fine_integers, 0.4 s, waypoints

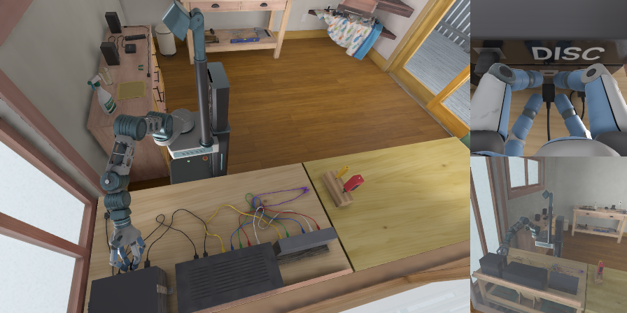R 337 746 129, 1 77 -64, 70 -46 -54, 30, tips 0 -24 156, 22 0 155, 0 25 156, -25 0 157. Base. Camera 33 959 1083, -19 -54 -82, -97 25 7
33697,74561,12907,-21352,-8689,-4157,2990,0,-2403,15623,2239,0,15545,0,2487,15638,-2491,0,15678,0,0,0

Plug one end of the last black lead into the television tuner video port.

33666,75618,12766,-21359,-8714,-4172,2651,0,-2384,15615,2207,0,15531,0,2170,15560,-2111,0,15545,0,0,3
